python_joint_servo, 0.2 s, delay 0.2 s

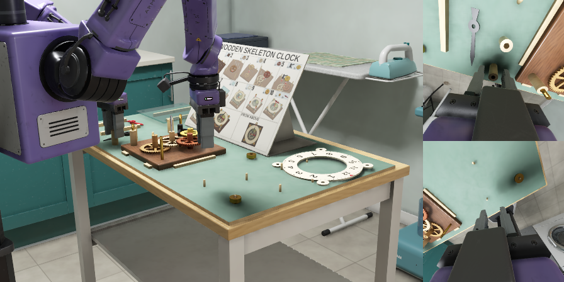R joints 165 31 10 137 -36 -52 91, 359 -239 132, 0 0 -100, -56 -83 0, 30. L joints 129 41 31 117 -58 -61 69, 439 221 48, 0 0 -100, -5 -100 0, 41. Torso joints 754. Base. Camera -486 -1072 501, 69 66 -30, 69 -73 -2
right.servo_j([2.888, 0.546, 0.177, 2.384, -0.637, -0.909, 1.586])
right.gripper.move(0.030)
left.servo_j([2.258, 0.722, 0.549, 2.050, -1.005, -1.073, 1.206])
left.gripper.move(0.041)
torso.move(0.754)
base.move(0.000, 0.000, 0.000)

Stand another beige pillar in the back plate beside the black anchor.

left.gripper.move(0.001)
